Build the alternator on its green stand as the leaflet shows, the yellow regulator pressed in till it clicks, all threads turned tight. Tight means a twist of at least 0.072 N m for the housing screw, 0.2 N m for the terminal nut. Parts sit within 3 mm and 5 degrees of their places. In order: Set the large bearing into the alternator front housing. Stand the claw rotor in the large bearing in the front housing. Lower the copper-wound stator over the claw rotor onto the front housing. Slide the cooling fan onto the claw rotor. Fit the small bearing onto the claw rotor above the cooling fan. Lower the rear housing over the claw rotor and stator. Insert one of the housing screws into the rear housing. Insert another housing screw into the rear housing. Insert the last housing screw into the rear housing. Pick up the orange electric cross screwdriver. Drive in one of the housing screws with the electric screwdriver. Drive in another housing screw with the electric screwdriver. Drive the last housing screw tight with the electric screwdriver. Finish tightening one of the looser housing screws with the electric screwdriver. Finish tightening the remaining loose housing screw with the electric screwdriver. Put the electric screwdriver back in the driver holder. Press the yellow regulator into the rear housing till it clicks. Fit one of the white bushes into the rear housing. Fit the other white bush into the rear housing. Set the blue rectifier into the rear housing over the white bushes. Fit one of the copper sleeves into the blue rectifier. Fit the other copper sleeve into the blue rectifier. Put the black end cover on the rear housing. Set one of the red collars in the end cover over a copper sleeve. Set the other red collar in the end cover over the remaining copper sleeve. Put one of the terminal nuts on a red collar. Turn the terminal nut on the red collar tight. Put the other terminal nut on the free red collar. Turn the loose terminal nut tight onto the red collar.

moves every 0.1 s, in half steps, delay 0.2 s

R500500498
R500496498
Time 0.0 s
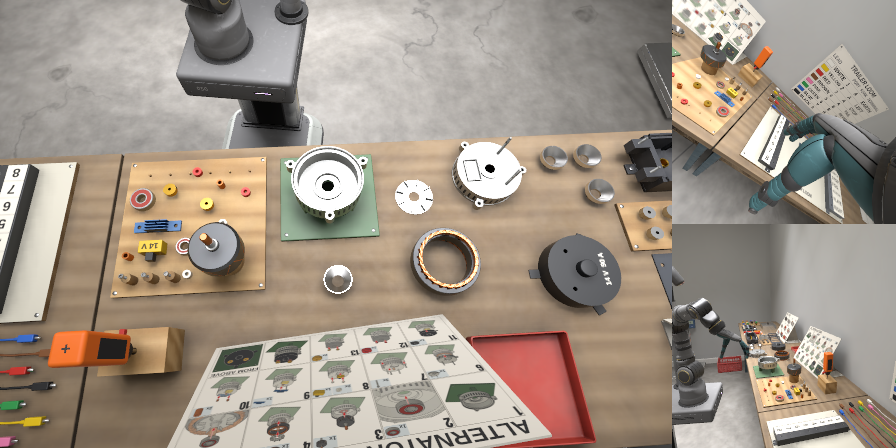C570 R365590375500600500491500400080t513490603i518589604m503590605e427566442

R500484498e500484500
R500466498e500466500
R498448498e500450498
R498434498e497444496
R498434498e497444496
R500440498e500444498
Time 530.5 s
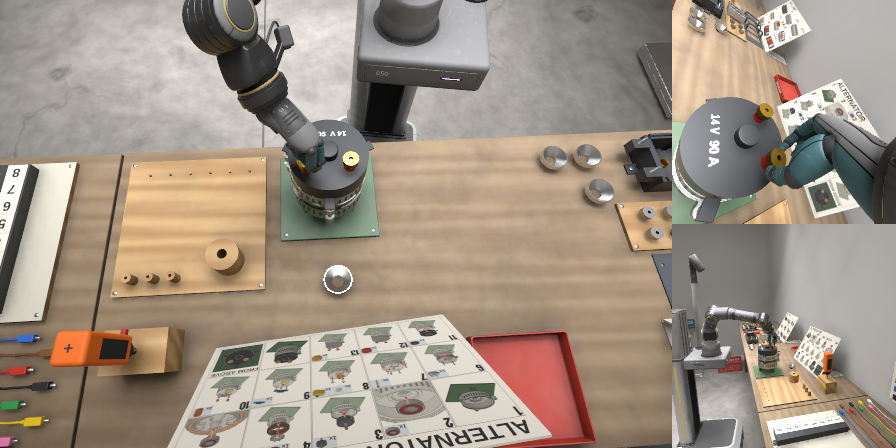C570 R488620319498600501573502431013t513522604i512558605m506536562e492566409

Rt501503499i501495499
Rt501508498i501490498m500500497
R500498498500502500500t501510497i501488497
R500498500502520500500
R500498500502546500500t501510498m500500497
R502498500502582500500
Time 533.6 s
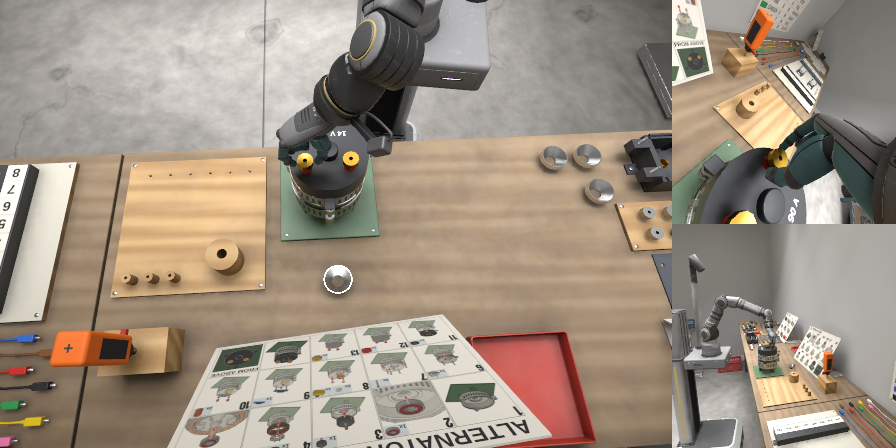C570 R488620319503600501402503482016t511520604i512561605m506538553e526550398

R500498500498378498500m500500505
R498498498498384500500t501499500m500500505
R496498499498384500500e432512532
R496500499498380500500
R496498499498374498500m500500502
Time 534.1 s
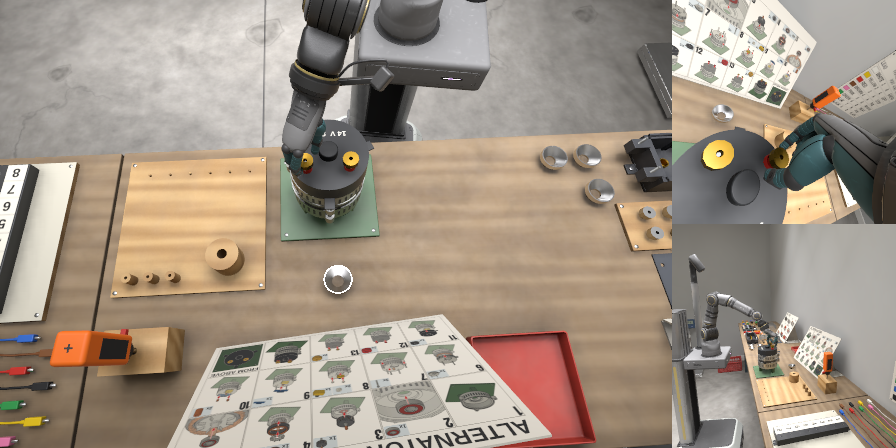C570 R489620319502600503452504412019t512518604i512561605m506537559e526545410

R497494496497370496500
R497494496497368496500
R498496498497378496500t500505500i500495500
R496500501498394498500
R498502500500442498500i500495500
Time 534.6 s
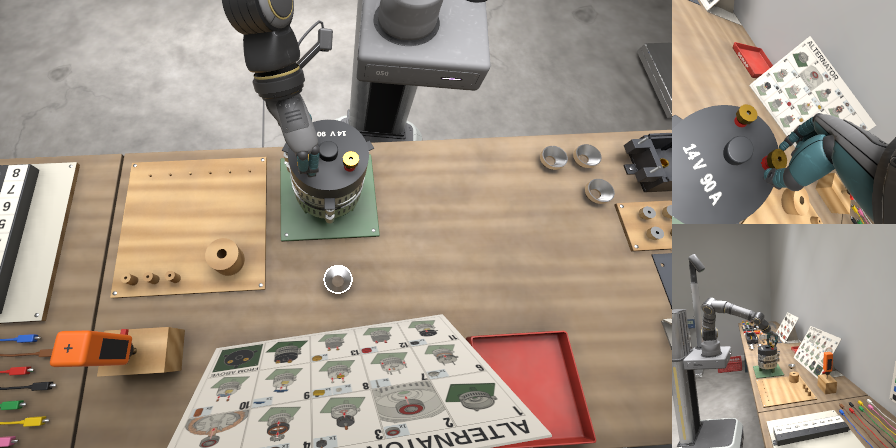C570 R488620319499600503540503409019t513518604i512561605m506537562e502555414

R500502500500500500500t500504500i500495500
R502500500502558500500t500499500i500498500
R502498500502598500500t500504499i501495499
R502500500502622500500t501509498i502491498m500500498
R500502500500632500500t501512497i502488497m500500497
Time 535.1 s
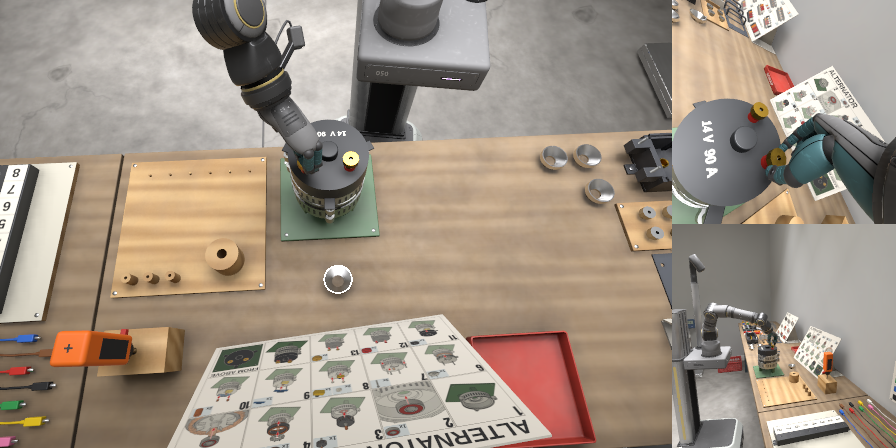C570 R488620319499600502555503416013t512521605i512557606m506537562e495563411

R500502500500630502500
R500500500500624502500t502512497i501488496m500500497
R500500500500618500500t503511497m500500497
R500498500500616500500
R500498498500616502500m500500497
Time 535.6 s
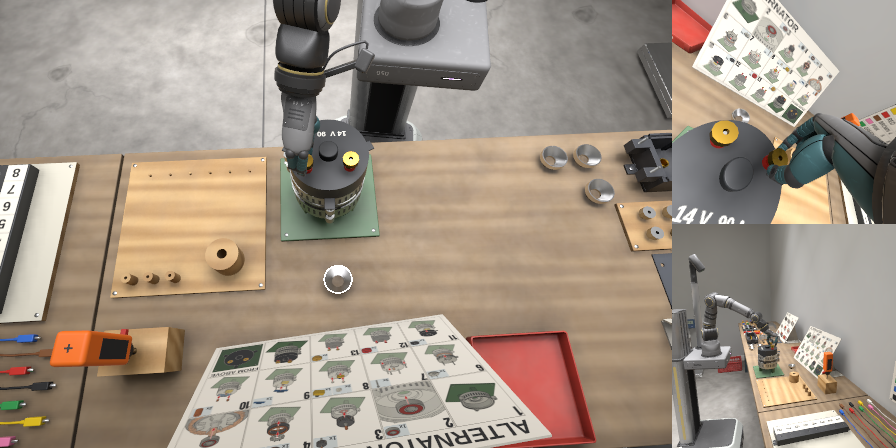C570 R488620319501600504475504403010t511523604i513556606m506537559e519547412

R500498498500622502500
R500498498501628504500e496522440
R500498498501632504500t502510498i502487497m500500498
R500500498503634504500
R500500498502634502500
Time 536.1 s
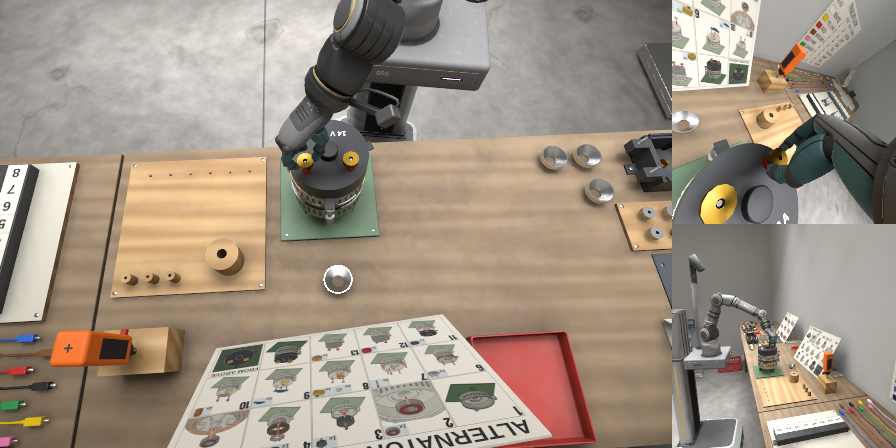C570 R488620319504600500407504464010t513524604i512557605m506537555e528547405

R500500498504632501500m500501499
R500500498504616501500
R502500498504590501500t502509498i502491498
R502500500502534500500t501503499i501497499
R502500500500478500500t501499500i500501500m500499501
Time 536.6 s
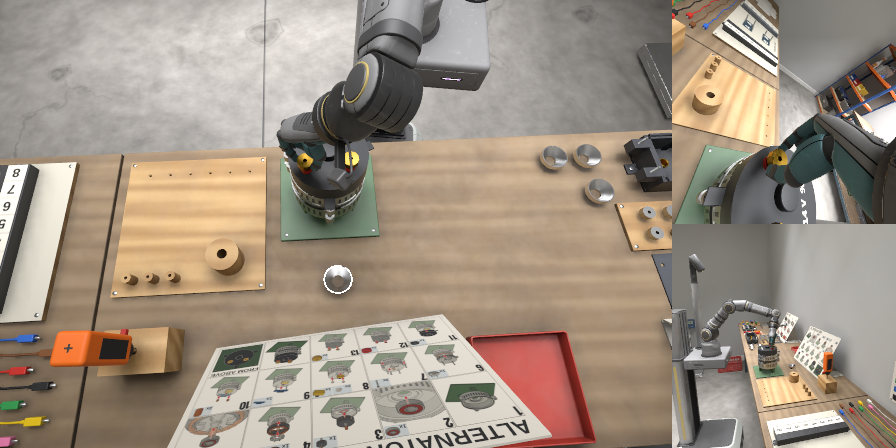C570 R488620319503600498412504546011t512523604i512556605m506537553e524558386

R502500500500424500500t500498500
R502500500500392500500t500497500i499501500
R502500502500374500500t500497500i500502500e510436594
R502498502500368500500t500496500i500503500
R502498502500366500500
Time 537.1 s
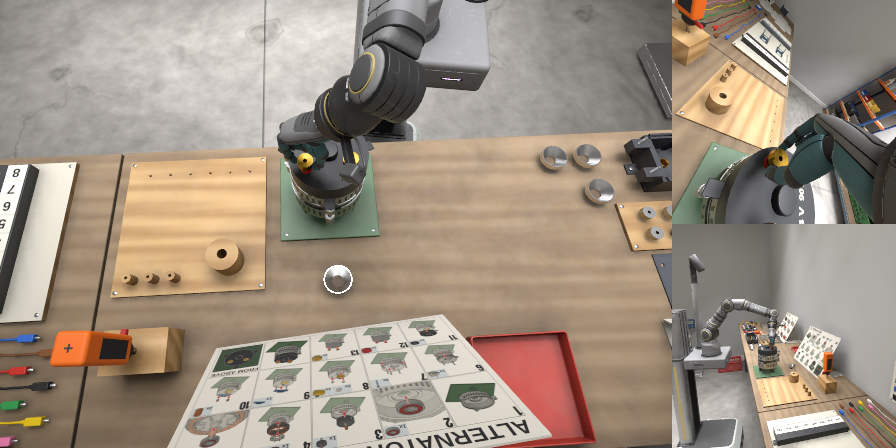C570 R488620318503600499403503524014t512521604i512559606m506537554e525556389

R500498502500368500500m500500503
R500500500498372500500m500500505
R498500500498378498500
R498500500498382498500m499500505
R496498499498386500500m499500504
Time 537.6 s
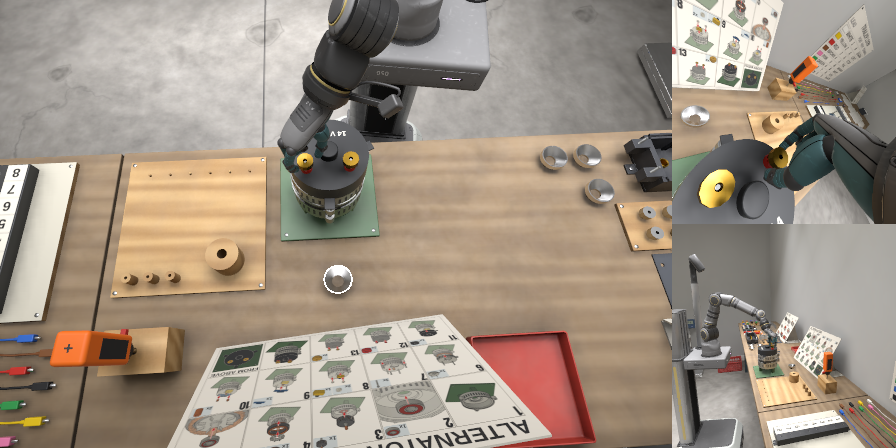C570 R489620319503600503424504435018t512518604i512562606m506536557e527546407

R496500499498382498500e411522527
R497498496498376498500
R497494496497370496500
R497492496495368497500
R498496498497374496500t500505500i500493499
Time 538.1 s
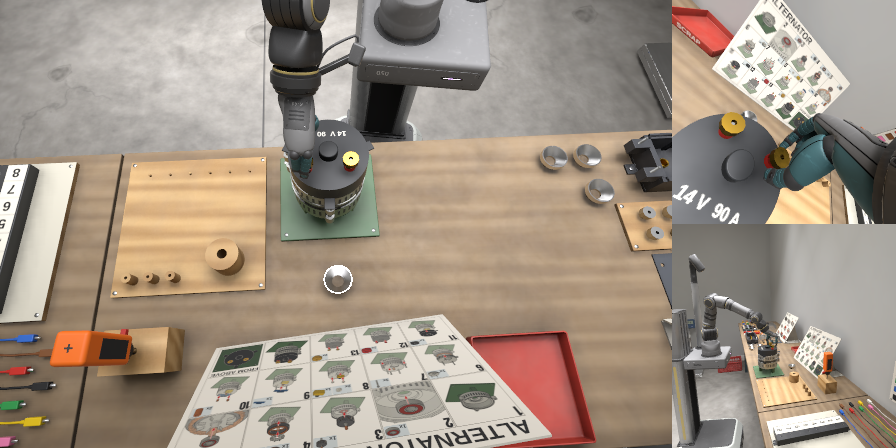C570 R488621320499600504500504400019t512518604i512562606m505536562e516548413

R496500501498392498500
R498502500500420498500i500494500
R498500500500454498500t500504500i501500500
R500500500t501501500i501497500
Rt501505499i501493498m500500499
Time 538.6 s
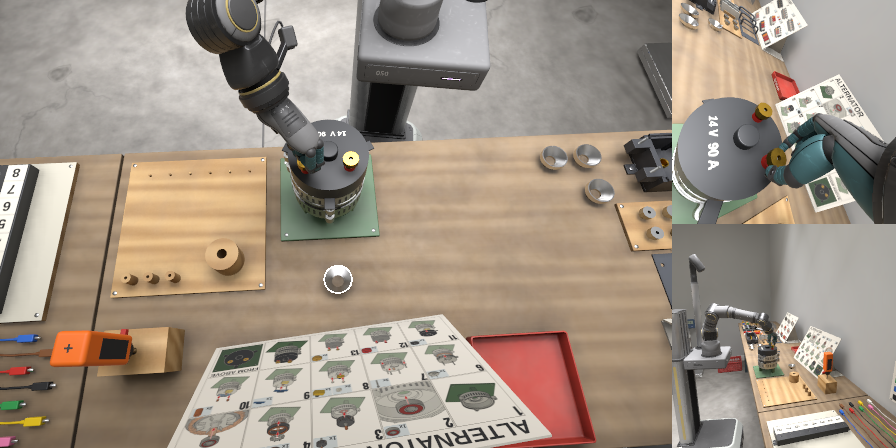C570 R488620319498600502571502429013t512522604i512558606m505536562e495564409

Rt501508498i501489497m500500497
Rt500504499i500493498
R500500500500512502500t500503499i500495499m500500497
R500500500500534502500m500500497e514476524
R500498500500566502500i501496499
R500498500500596500500m500500498
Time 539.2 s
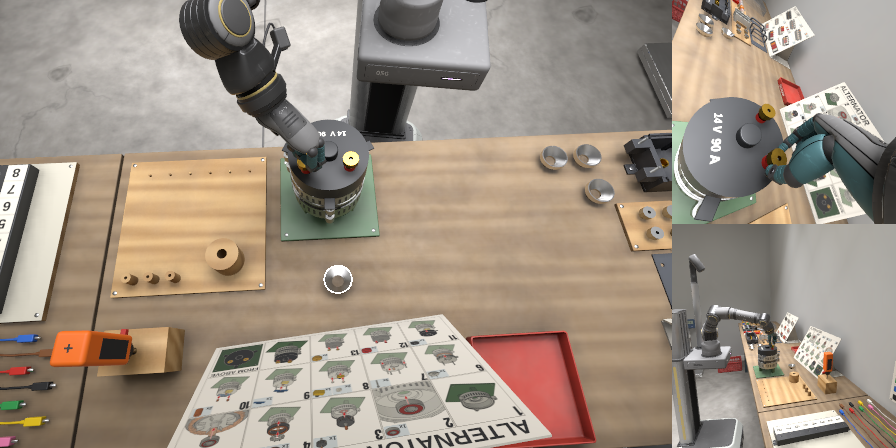C570 R488620319499600502573502432012t513522604i513557605m505536559e493565407

R502500498500618500500t501504499i501495499
R502502500500630500500t501505499i500495499m500501499
R502502500500630502500i500494499m500501499
R500500500500626502500t502507499i501493499m500501498
R500498500500620500500i501492498
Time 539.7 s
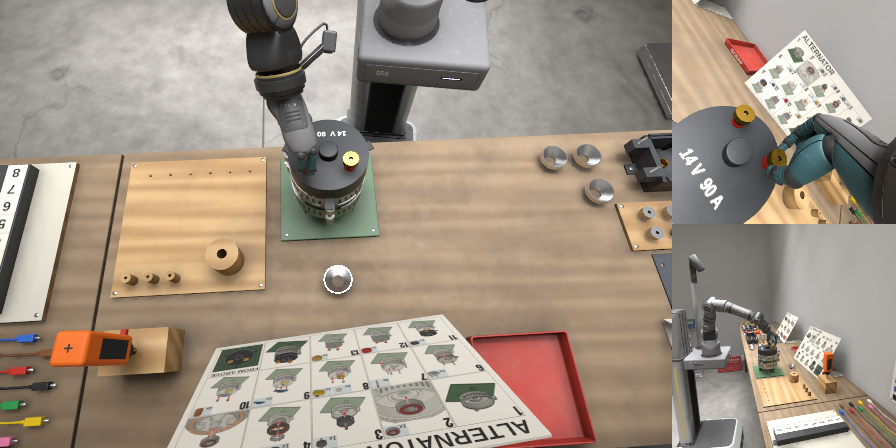C570 R488620319500600503516503401012t512522604i513556605m505537556e507552414

R500498498498616500500t502508498i501490497m500500498
R500498498498616500500t502509498i501489497
R498498498500622502500t501508498
R496498499501628504500i501489497m500500499
R496498501503632504500e488530427
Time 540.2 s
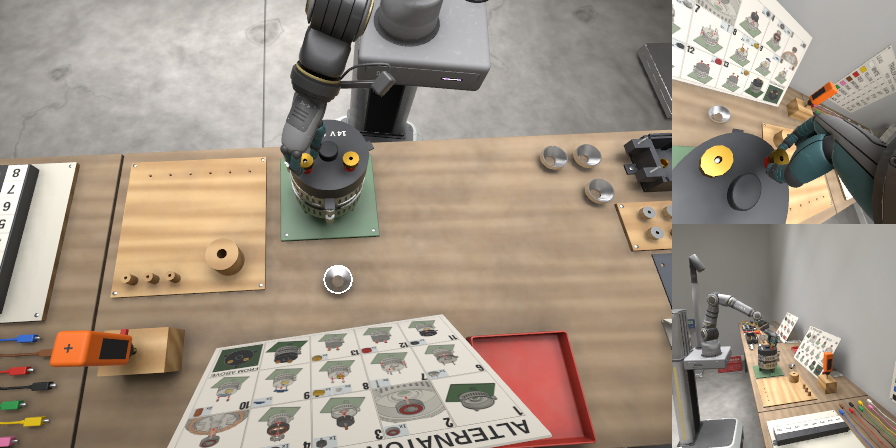C570 R489620319503600502441504419010t513524604i513557605m505538554e527545409

R498498500503634504500
R498498500502634502500
R498498500502634502500
R500500502500618502500t500504499i501493499
R500500502500598502500
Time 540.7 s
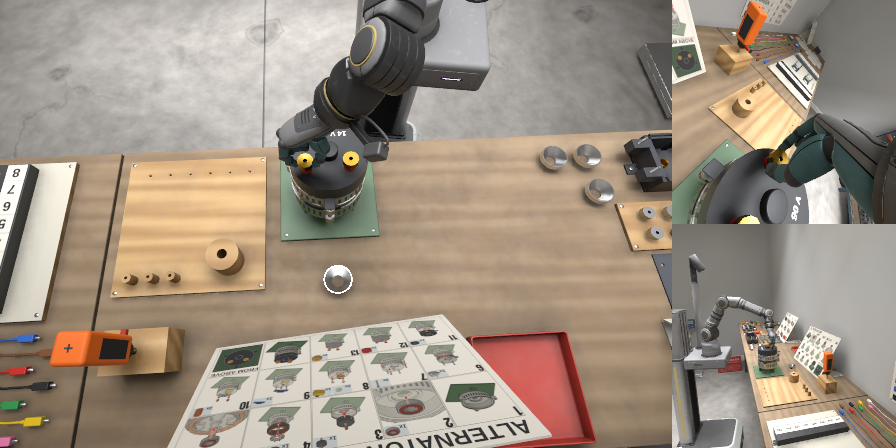C570 R488620318503600499400503508010t514524604i513556605m505538553e526552394

R502498502500544502500t500502499i500497499
R502498502502488500500t501500500i500500499
R502498502502432500500t500499500i499501500
R502498502500396500500t500498500i500501500
R502498502500374500500t499497500i500502500e510434596
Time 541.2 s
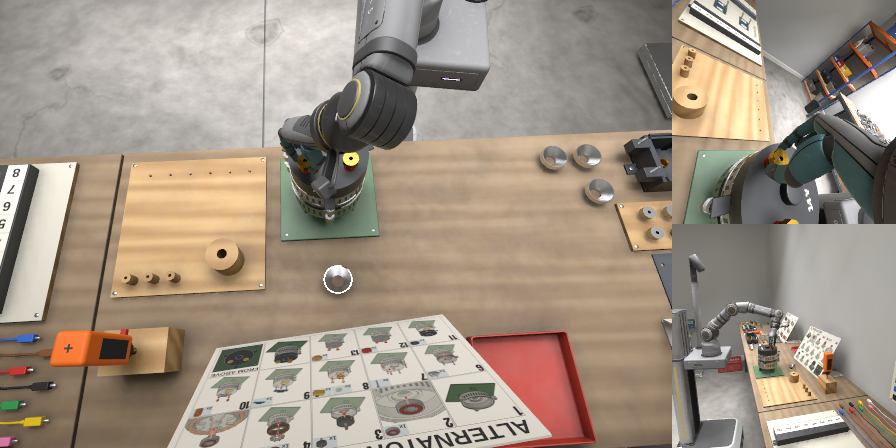C570 R488620318502600498420502560011t514524604i513558605m505538553e524561382

R502500502500368500500
R502500502500366500500t500498500i500502500
R500500502500368500500t500497500i500501500m500499503
R500498502500372500500m500499506
R498498502500376498500t499498500m500499507
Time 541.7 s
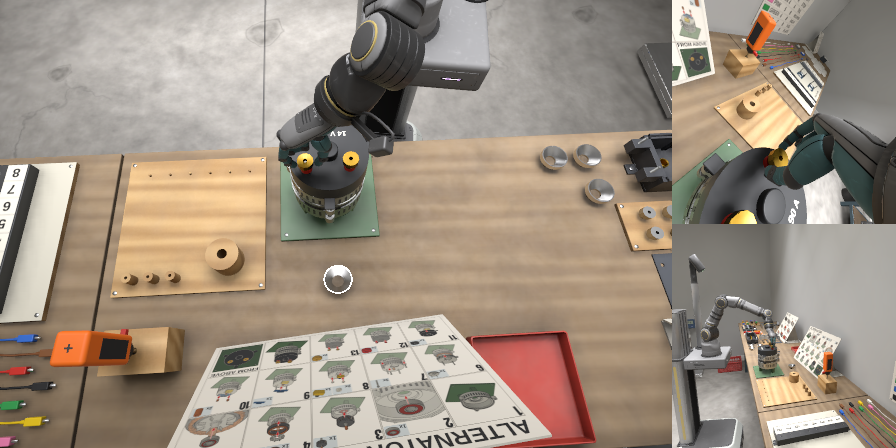C570 R488620319502600501402503480016t514521604i513560605m505538553e527549400

R498498500500382498500
R496498499498386498500m500500504
R496500499498388500500e425516525
R496498499498382498500
R498496498498374498500
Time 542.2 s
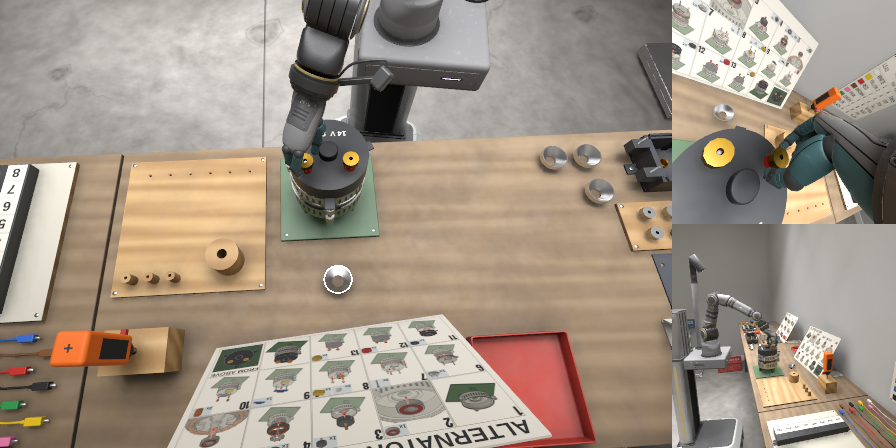C570 R489621320501600504454504411018t513518604i513561605m505536560e525546410

R498494498497368496500
R498494498497370496500t500502500i500497500m500500501
R498498498499386496500t500504500i500496500
R498500498500414498500i500496500
R500502500500472500500t500503500i500496500
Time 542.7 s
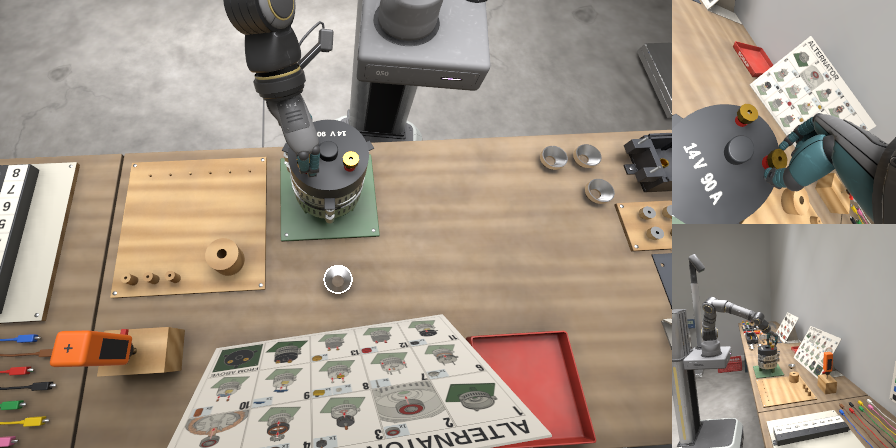C570 R488620319498600503540503409017t513518604i513561605m505536562e502556413

R500500500500528500500t500503500i500496500
R502500500500582500500t500499500i500499500
R502500500500612500500t500503499i500496499m500501499
R500502500500628500500t501507499i501492498m500500498
R500502500500630500500t501511497i501489497m500500497
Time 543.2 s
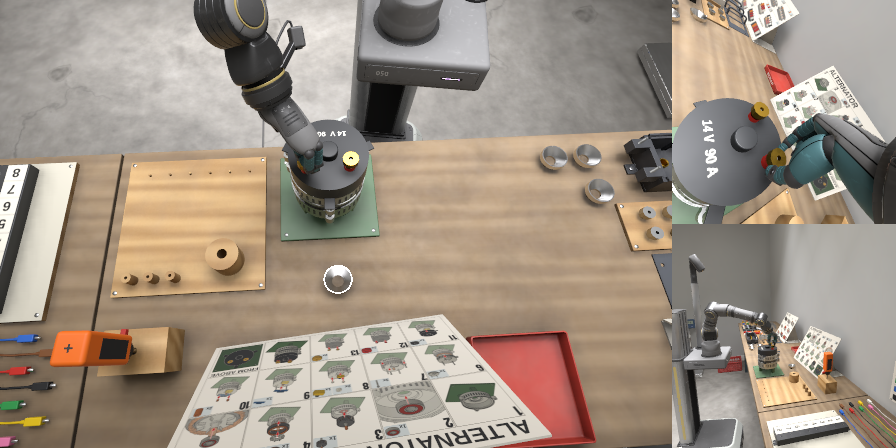C570 R488620319498600502560503420012t513522604i513557606m505536562e498560411

R498500500500624500500t501507499i501493498
R500498500500618500500t501507499i501492498m500500497
R500498500500614500500t502508498i501490497
R500498498500614502500i501489497m500500497
R500500498500618502500
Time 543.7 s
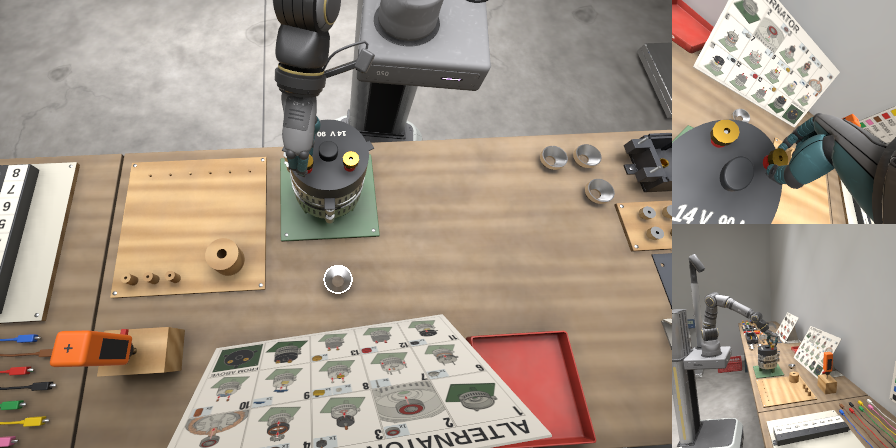C570 R488621319501600503468504405010t512523604i513557605m505536559e522546411

R498498498501624504500m500500497
R498498498501630504500i501489497e493526434
R498498498501634504500m500500498
R498500498500636502500
R500500498502634502500m500501498
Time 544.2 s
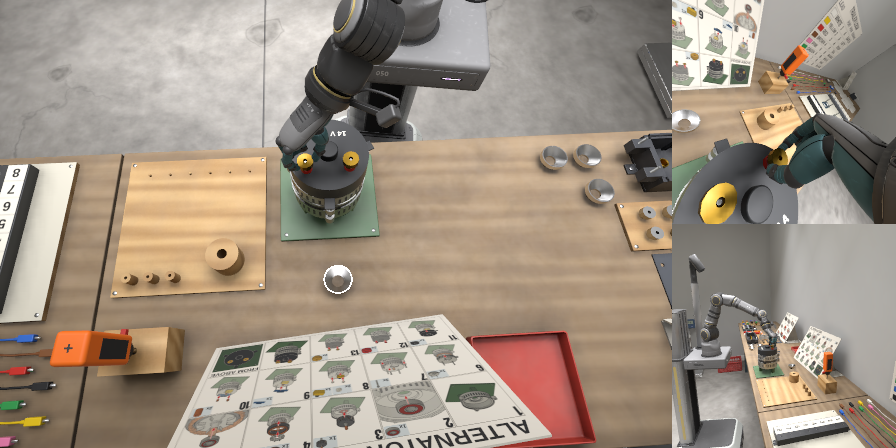C570 R488620319504600501408504462010t513524604i513557605m505536555e528547403

R500500500502626502500
R502500500502608502500
R502498500502570502500t501505499i501494499
R502498500502512500500t500501500i500499500m500499501
R502500500502454500500t500499500i500501500
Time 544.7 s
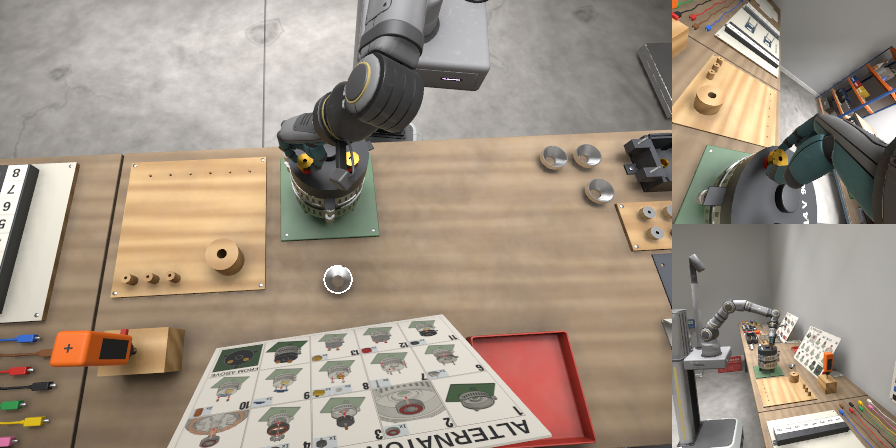C570 R488620319502600498414503551011t512523604i513556605m505537553e525559384

R502500502502408500500t500498500i500501500
R502500502500382500500t500497500i500501500
R502498502500370500500t500497500i500501500e511436598
R502498502500368500500
R500500502500368500500
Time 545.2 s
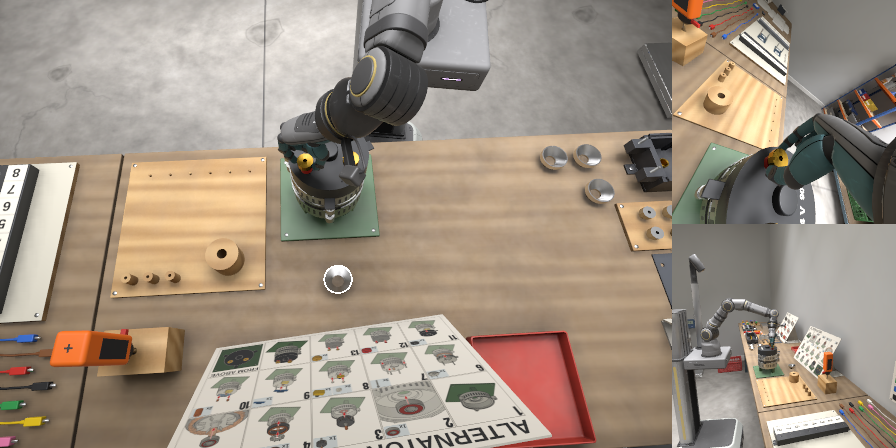C570 R488620319502600499403502526014t512521604i513559605m505536554e526554390

R500500502500370500500
R500500500500378498500t500499500m500500503
R500498500500384498500
R498500498500388500500
R496498499498388500500
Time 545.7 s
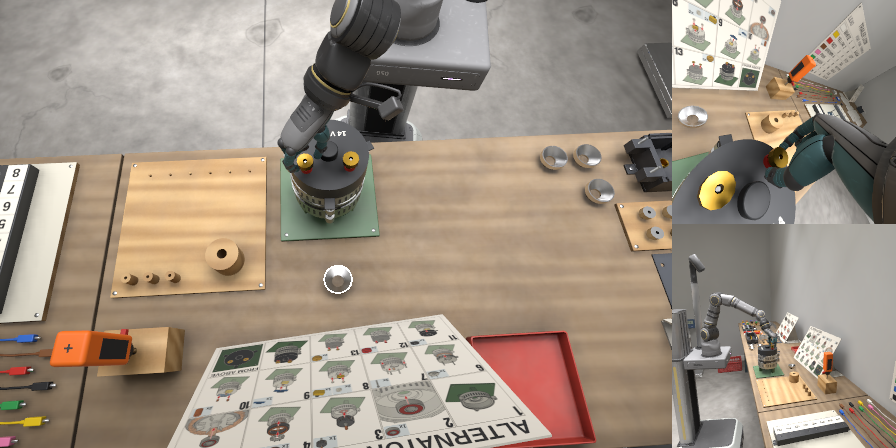C570 R489621319502600502423503437016t512519604i512560605m505536554e528546407

R496500499498384500500e413524523
R498498498498376498500
R498496498498370498500m500500502
R498494498498366498500i500499500m500500506
R498496500498376498500t501504501i501494500
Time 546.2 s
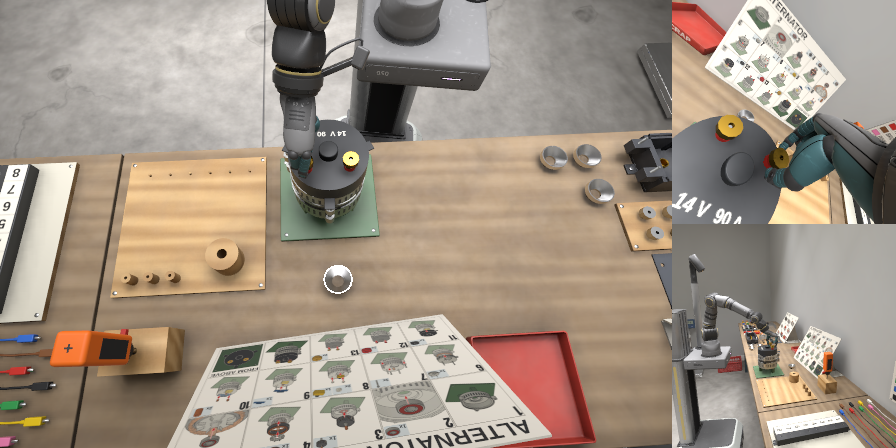C570 R488621319499600504494504400017t512519604i512560605m505536557e516548412

R498500500500394498500i500494500
R498502500500426500500i500494500
Rt500501500i500498500
Rt500505499i501494499m500500499
Rt500509497i502490497m500500498
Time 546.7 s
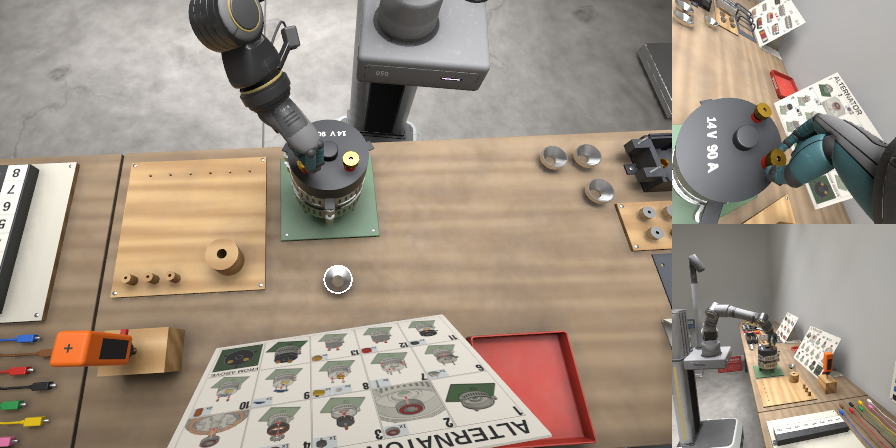C570 R488620319498600501570502428013t513521605i512557606m505536562e496563408

Rt500512497i502487496m500500497
Rt500508498i501490497m500500497
R500500500502514498500t500503499i500494498m500500497
R500498500502538498500m500500497
R500498500502572498500
R500498500502602500500t501505499m500500498
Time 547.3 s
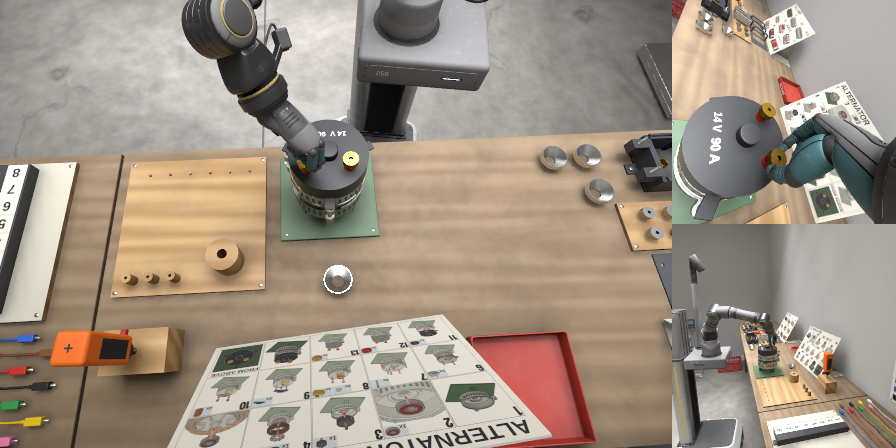C570 R488620319498600502573503432011t512522604i513556605m505536559e495564407

R500500500500622502500t501506499i501493499m500501498
R500502500500632502500i501494499
R500502500500630502500i501493499
R500500500500622500500t502507499i502491498m500500499
R502498500500616500500t502509498i501489497m500500498
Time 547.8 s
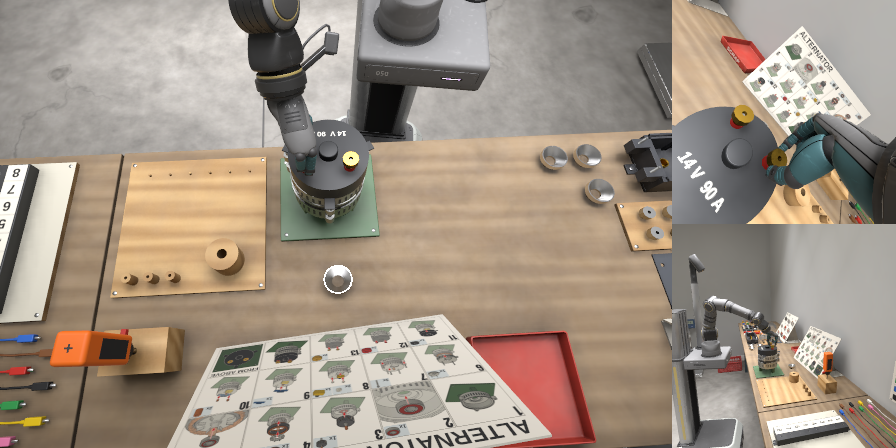C570 R488621319500600504513504401012t512522604i512556605m506537556e510551413

R502498500500614500500t502509498i501488497
R502498498500616502500t502510497i501487496
R500498498501622504500t502509498
R500498498501628504500m500501499e500520441
R500498498501632504500
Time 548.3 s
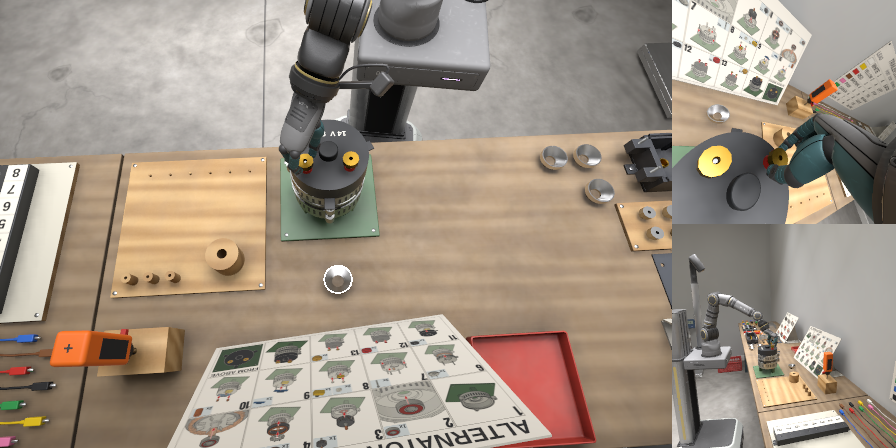C570 R488621319504600503433505426011t512524604i512557606m506537554e528546408

R500498498503634504500
R500498498503634504500
R502500498502632502500
R502500498502618502500
R502500500502598502500
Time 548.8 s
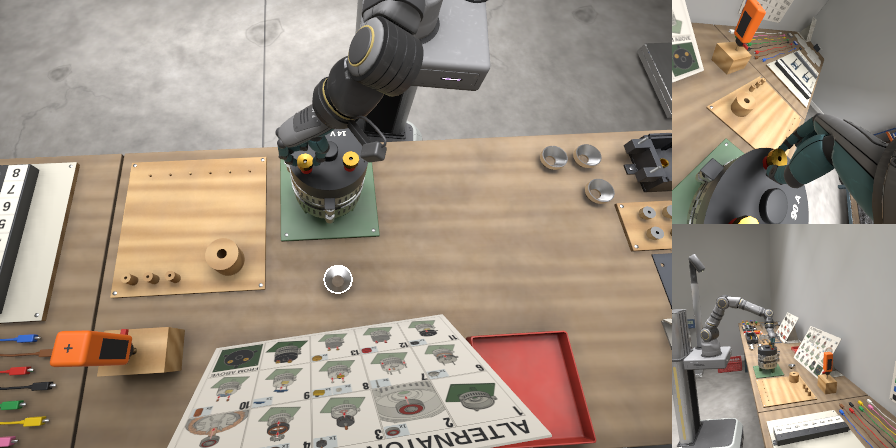C570 R488620319504600500400504500012t512523604i512556605m506538553e527552394

R502498500502562502500
R502498500502532500500
Rt504511497i502488497
hold
R504500499
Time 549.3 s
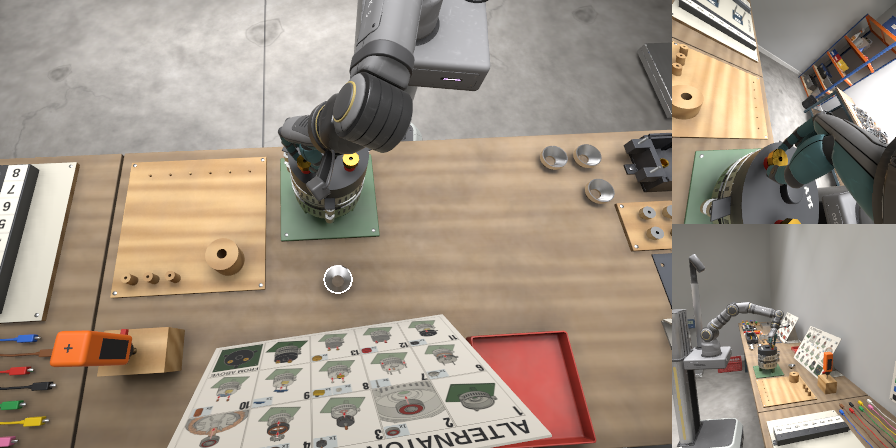C570 R488621319502600498426503567012t511523604i512556605m506538553e525563380

Rt501508498i501490497
Rt500503499i500496499
Rt499499500i499500500
Rt499498500i500501500
Rt499497500i500501500
Rt500497500i501501500
Rt500495500i500504499m500500501
Rt500495500i500504499m500499504
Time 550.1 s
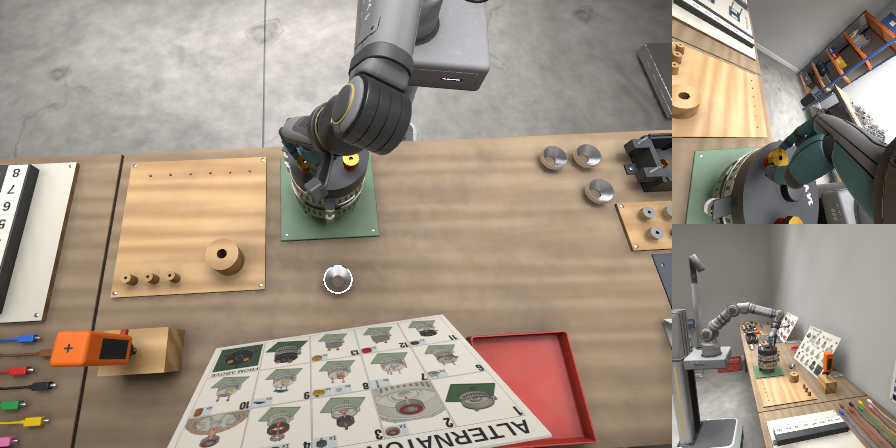C570 R488621319503600498426503568014t513522604i512559606m506538553e525563380

Ri500504499m500498506
Ri500502500m500498506
Rm500499506
R496498503504494501500i500499501
R493498505509488503500
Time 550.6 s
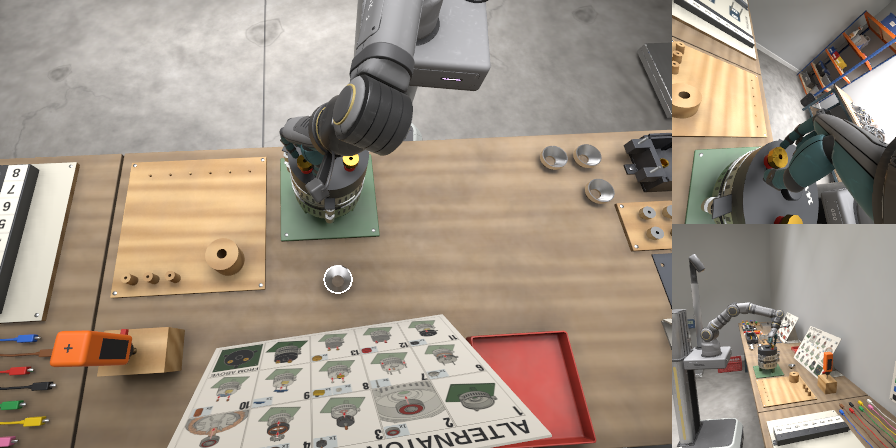C570 R488621319503600499426503568021t512516604i513564605m506536558e525564380

R493498505510480500500
R494500501510478496500
R498500498509474494500
R498500498509474494500
R500500498511470494500
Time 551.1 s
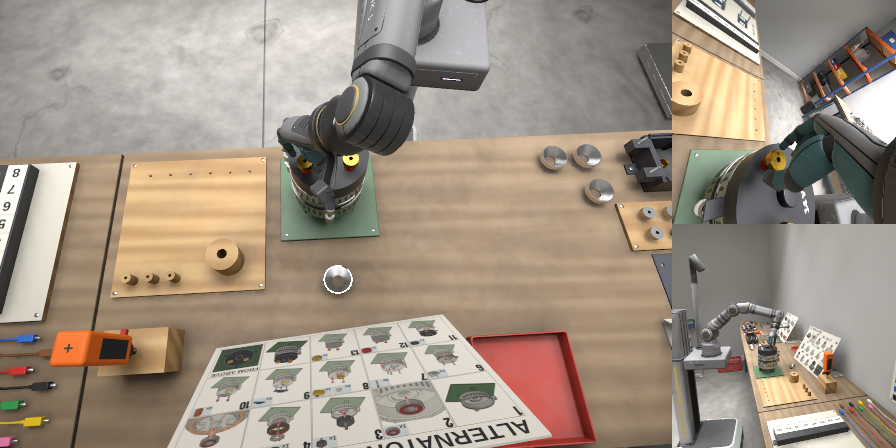C570 R487620319503600504420500561021t512516604i513563606m506536562e525563380

R500500498511470494500
R499500496513466494500
R497498496513466494500
R497500496515464493500e493496505
R497500496515464493500
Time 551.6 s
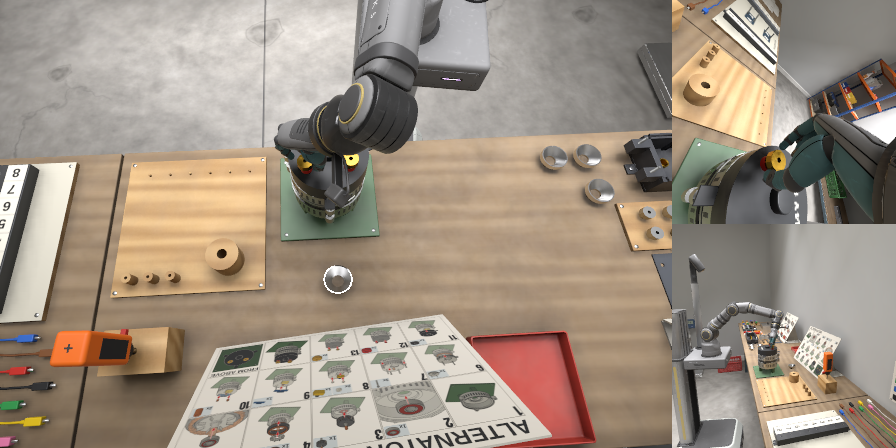C570 R487621319505599513410499543021t512516604i513563606m506536562e525562381

R499500496515462495500
R502500498516462497500
R502500498518460497500
R502500498518458497500
R501500496518458499500
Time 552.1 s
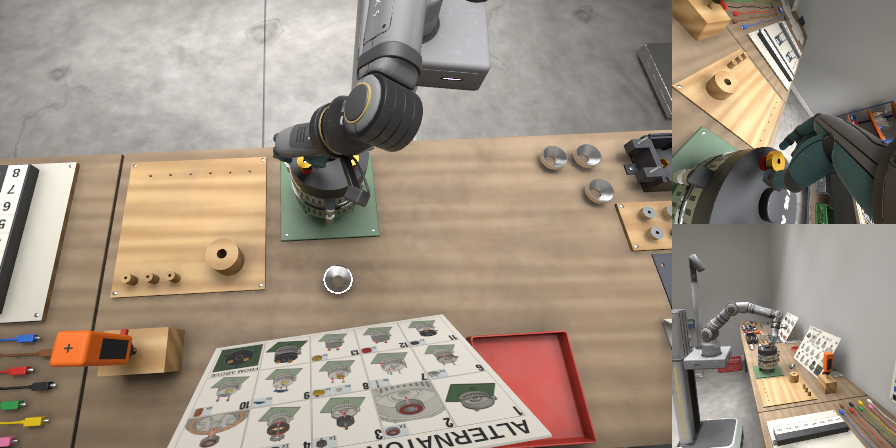C570 R487621319504597525401500517021t512516604i513563606m506536562e524561382

R501500496518458501500
R503502495519456503500
R502502498519456503500
R502500498519456503500
R504500497519456505500
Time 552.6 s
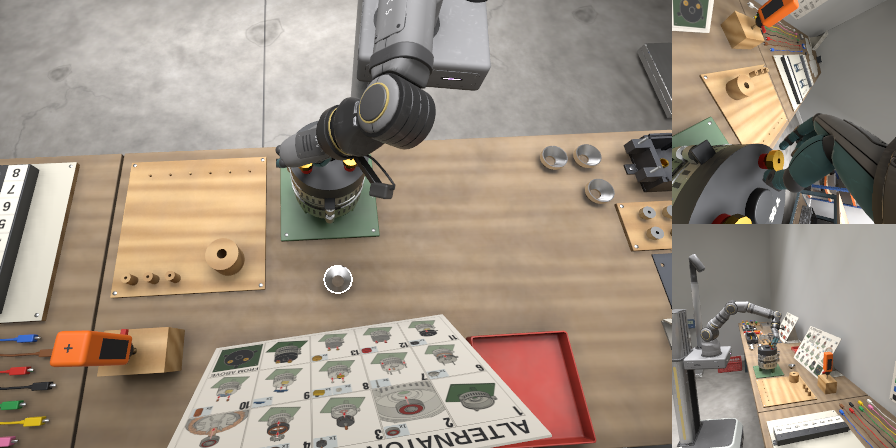C570 R487621319495592538401500486021t512516604i513563606m506536562e525560383

R504502497517454507500
R504502497518454509500
R504500499516454509500
R504500499516456509500
R506500501516456509500
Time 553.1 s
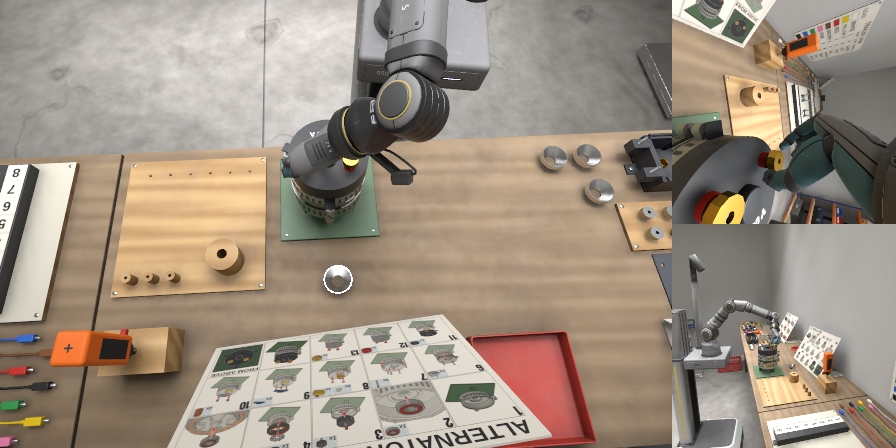C570 R487621318477586545411500455021t512516604i513563606m506536562e527557386

R504502501516456511500
R504502501515456514500e504484526
R504502501513456514500
R504502501511458514500
R504502501511458514500
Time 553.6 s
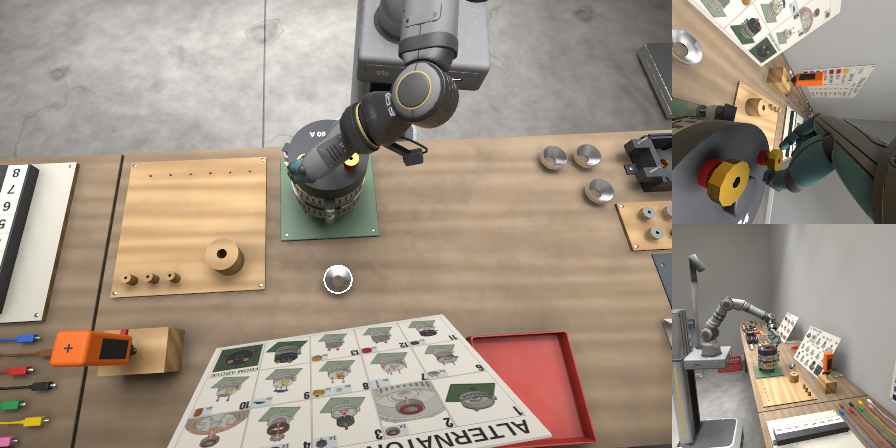C570 R488621318455578544430500428021t512516604i513563606m506536562e529553391

R504502501511458514500
R504500501509458515500
R503500504507460515500
R503500504507462515500
R501502504505464515500
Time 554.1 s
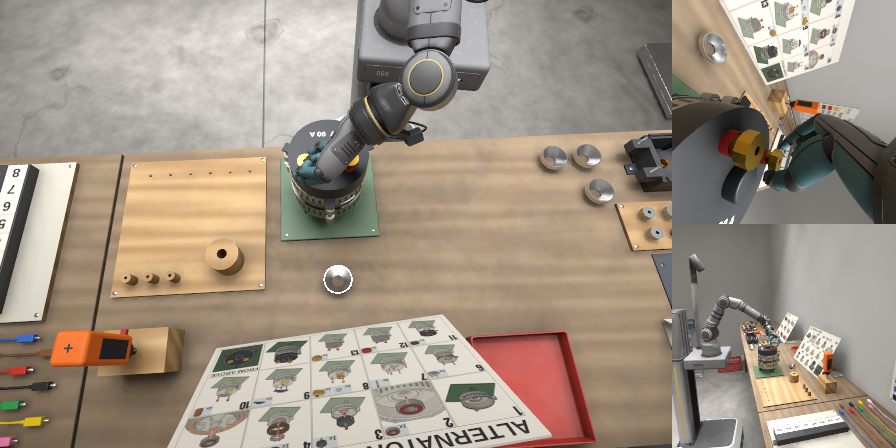C570 R488621318435569533455501410021t512516604i513563606m506536562e531550396

R501502504504464513500
R501502504502466514500
R503502504502466514500
R503502504502468514500
R501502504502470512500
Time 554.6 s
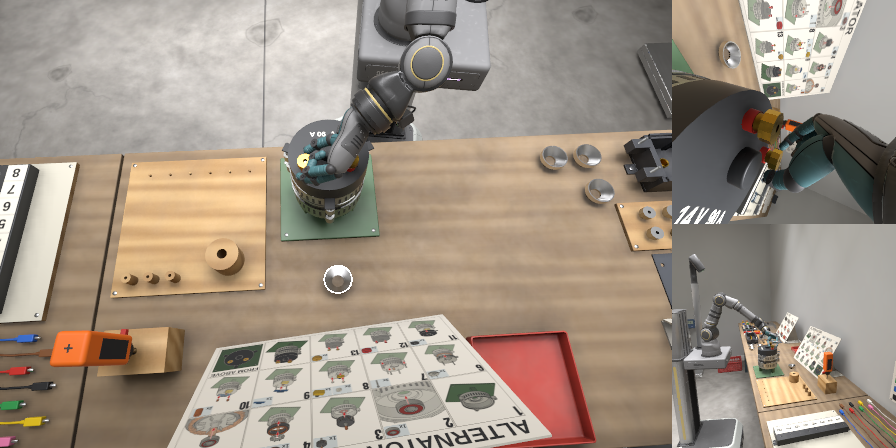C570 R488621318421560515481500402021t512516604i513563606m506536562e533547402

R501502504502472512500
R500502502500474510500
R500502502500476510500
R500500502499480508500
R498500502499486506500
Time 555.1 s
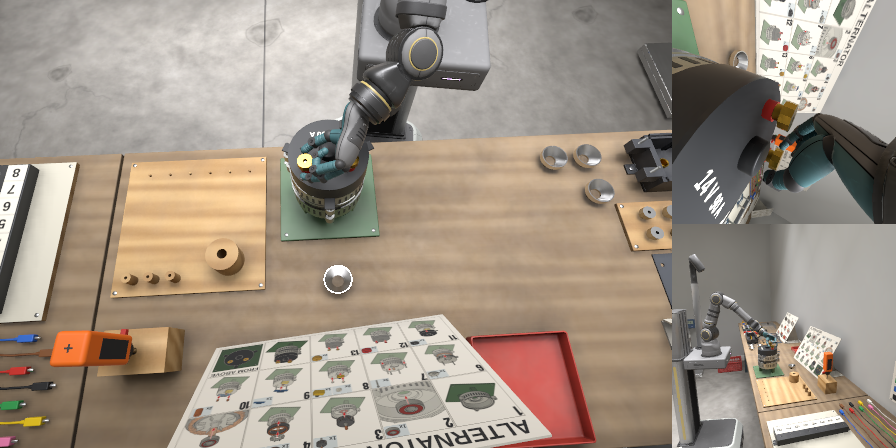C570 R489621319415552498503501400021t512516604i513563606m506536562e534545406

hold
hold
hold
hold
R500500498t500504501i500493500
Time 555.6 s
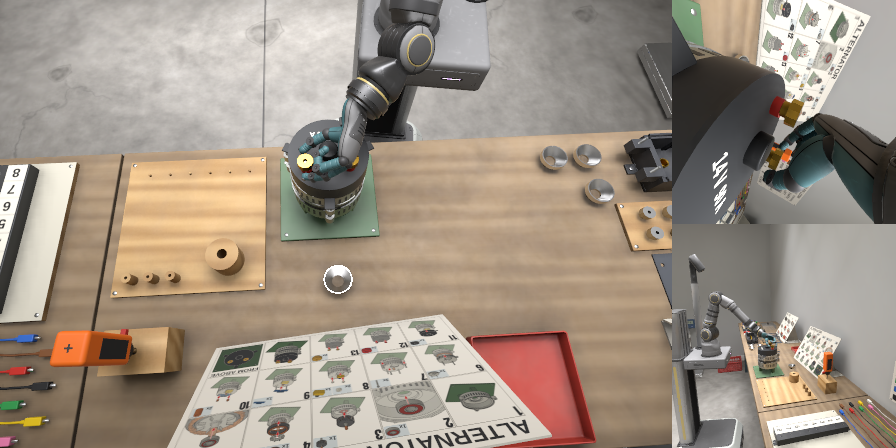C570 R489621319413548489513500401021t512516604i513563606m506536562e534545408

R502500498t500510501i500488500
R501500496500508500500t500511500i500493499
R501500496500516500500t500502500i500493500
R499500494500528500500t501511496i502489496
R499500492500536500500t503527490i505474489m500500498
R499500492500540500500t506540480i508464478m500500497
